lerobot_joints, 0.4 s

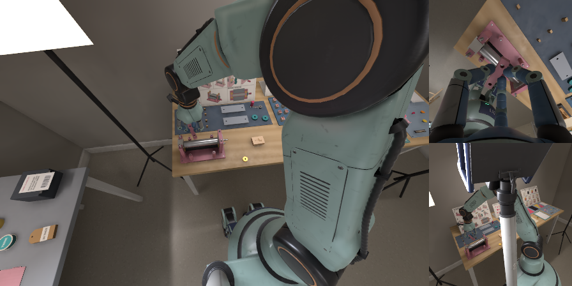R joints -31 19 106 -4 47 107, 396 243 177, 1 3 -100, 28 -96 -3, 14, tips 0 -19 147, 10 8 145, -10 9 145. Torso joints 267. Base. Camera 37 201 694, 47 -7 -88, -14 -99 0
{"j1.pos": -30.5, "j2.pos": 18.6, "j3.pos": 105.6, "j4.pos": -4.2, "j5.pos": 47.1, "j6.pos": 106.7, "grip.pos": 10, "thumb_x.pos": 0.0, "thumb_y.pos": -19.1, "thumb_z.pos": 147.2, "index_x.pos": 9.9, "index_y.pos": 8.5, "index_z.pos": 145.0, "middle_x.pos": -10.2, "middle_y.pos": 8.7, "middle_z.pos": 144.9, "t1.pos": 267.2, "forward.pos": 0.0, "left.pos": 0.0, "turn_left.pos": 0.0}

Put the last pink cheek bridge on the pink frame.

{"j1.pos": -36.5, "j2.pos": 22.4, "j3.pos": 102.3, "j4.pos": -5.0, "j5.pos": 46.2, "j6.pos": 129.1, "grip.pos": 0, "thumb_x.pos": 0.0, "thumb_y.pos": -11.4, "thumb_z.pos": 144.2, "index_x.pos": 6.9, "index_y.pos": 3.7, "index_z.pos": 142.8, "middle_x.pos": -7.6, "middle_y.pos": 4.7, "middle_z.pos": 143.0, "t1.pos": 267.2, "forward.pos": 0.0, "left.pos": 0.0, "turn_left.pos": 0.0}
